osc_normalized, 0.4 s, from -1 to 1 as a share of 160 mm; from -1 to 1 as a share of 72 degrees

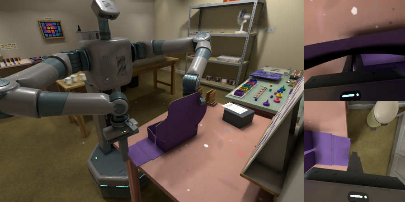R 554 -235 17, 0 -2 -100, -13 -99 2, 0. L 598 133 14, 0 0 -100, -11 -99 0, 10. Base. Camera 999 -450 524, -68 58 -45, 66 75 -3

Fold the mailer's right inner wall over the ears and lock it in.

[0.000, 0.005, -0.004, 0.000, 0.000, 0.000, 1.00, 0.000, 0.000, 0.000, 0.000, 0.000, 0.000, 1.00, 0.000, 0.000, 0.000]
